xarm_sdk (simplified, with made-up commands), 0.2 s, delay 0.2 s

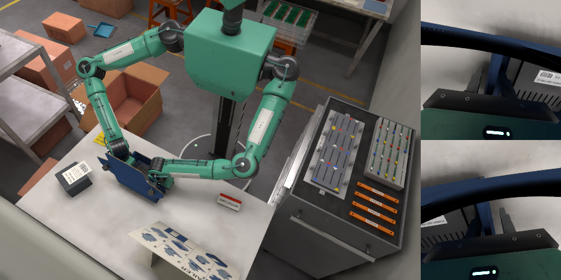R 510 -314 23, 0 -3 -100, -8 -100 3, 36. L 526 -94 26, 1 2 -100, -7 -100 -2, 37. Base. Camera 955 278 1249, -53 -19 -82, -41 91 5
right.set_servo_cartesian([510.5, -314.3, 22.8, 178.3, -0.2, -4.3])
right.set_gripper_position(280)
left.set_servo_cartesian([526.2, -93.5, 25.9, -178.6, -0.2, -3.9])
left.set_gripper_position(286)
base.move(0.0, 0.0, 0.0)

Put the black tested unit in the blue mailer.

right.set_servo_cartesian([509.9, -321.7, 21.2, 179.4, -0.1, -4.0])
right.set_gripper_position(312)
left.set_servo_cartesian([525.9, -86.4, 24.8, -179.7, -0.4, -4.1])
left.set_gripper_position(313)
base.move(0.1, 0.0, 0.0)
